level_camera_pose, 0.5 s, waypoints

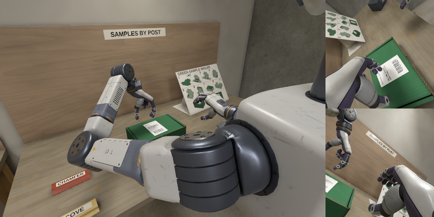R 149 315 636, -43 62 66, -33 -79 52, 60, tips 15 9 125, 21 84 125, 4 84 126, -13 85 122, -28 87 109. L -103 351 669, -14 99 -9, -80 -17 -58, 65, tips 15 -9 124, 24 -89 125, 6 -89 125, -10 -40 66, -21 -39 60. Base. Camera 508, -2 43 90, 100 5 0
R537579409457562566467421552060t500500500i500500500m500500500r500500500l500500500 L474588417486599491420483442065t500500500i500500500m500500500r500500500l500500500 B500500500

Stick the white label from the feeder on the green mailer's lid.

Rt500500499i500499500 L461579391486598490420483442060i500505500m500504501
